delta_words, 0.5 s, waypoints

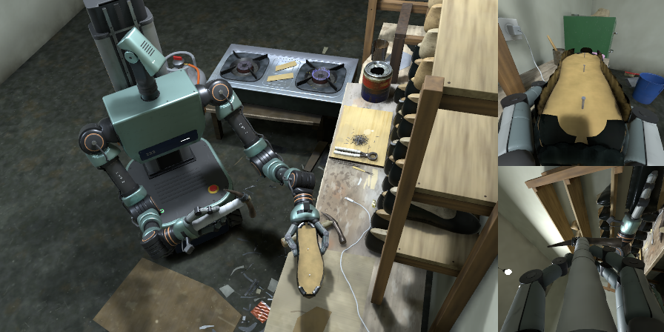R -196 1066 769, 90 -41 17, 41 91 7, 18, tips 0 -17 145, 12 20 146, -12 18 147. L 62 1165 681, 1 18 -98, -100 0 -1, 56, tips 0 36 145, 12 -40 146, -12 -34 146. Camera 1281, -7 75 66, 100 10 0

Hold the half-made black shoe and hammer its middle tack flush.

R right 70 down 10 near 100 cw 13 tipright 4 close 15t500520491i500480492m500480492 L left 10 down 48 near 30 tipnear 2 close 14t500475493i500520497m500521495
